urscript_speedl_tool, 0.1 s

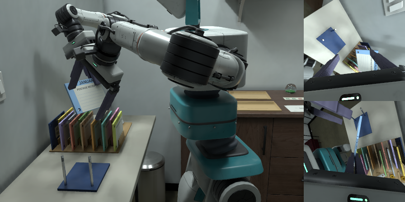R -203 249 1065, 37 88 -31, -74 48 48, 5. L -205 265 901, -43 81 40, -65 -59 48, 122. Base. Camera 505, -1 29 96, 100 3 0

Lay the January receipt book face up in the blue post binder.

speedl(in_tool([0.137, -0.150, 0.049, 0.62, 0.26, 0.57]), a=5) # right
rq_move(255) # right
speedl(in_tool([-0.035, 0.064, -0.055, -0.58, -0.24, 0.50]), a=5) # left
rq_move(12) # left
set_base([0.000, 0.000, 0.00])
